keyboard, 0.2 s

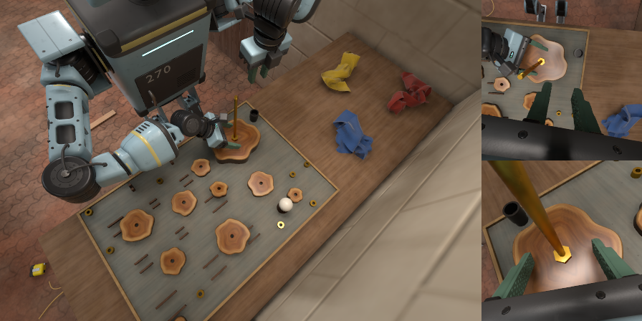R 0 716 419, 67 71 22, 33 -1 -94, 83. L 64 461 459, -7 99 11, 85 0 53, 30. Base. Camera 794, 4 91 41, 100 -4 0

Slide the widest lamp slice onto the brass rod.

R> a15 r17 s21 k1 j2 z27 L> d26 f13 w17 i4 q19 j4
